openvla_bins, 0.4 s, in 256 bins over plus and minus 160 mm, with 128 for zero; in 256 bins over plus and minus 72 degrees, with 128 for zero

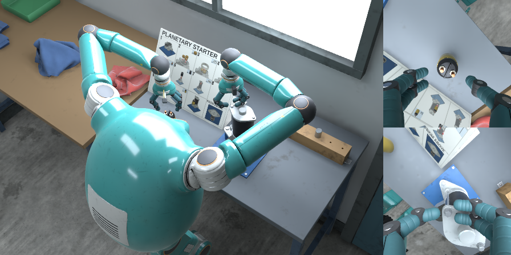R 148 -84 1657, 7 62 78, 97 -24 10, 20, tips 0 -19 129, 12 17 130, -12 18 131. L -99 -85 1811, 8 62 78, -100 7 4, 62, tips 0 40 146, 12 -39 147, -12 -39 147. Base. Camera 1465, -8 -63 -78

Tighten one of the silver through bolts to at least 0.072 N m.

126 127 126 124 95 87 40 128 128 128 128 128 128 128 128 128 128 128 128 128 128 128 126 128 128 128 128 128 128 128 128 128 128 128 128
